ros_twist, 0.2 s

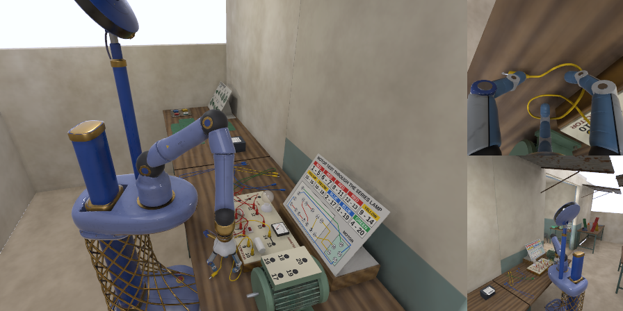R 369 -193 26, 0 0 -100, 88 48 0, 71, tips 0 -43 146, 38 22 146, -38 22 145. Base. Camera 422 -904 909, -3 88 -48, 100 3 1

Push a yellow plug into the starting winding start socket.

twist: {linear: {x: 0.000, y: 0.000, z: 0.043}, angular: {x: 0.00, y: 0.00, z: 0.00}}
gripper: {position: 0.071}
thumb: {thumb_x: 0.000, thumb_y: 0.000, thumb_z: 0.000}
index: {index_x: 0.000, index_y: 0.000, index_z: 0.000}
middle: {middle_x: 0.000, middle_y: 0.000, middle_z: 0.000}
cmd_vel: {linear: {x: 0.000, y: 0.000}, angular: {z: 0.00}}
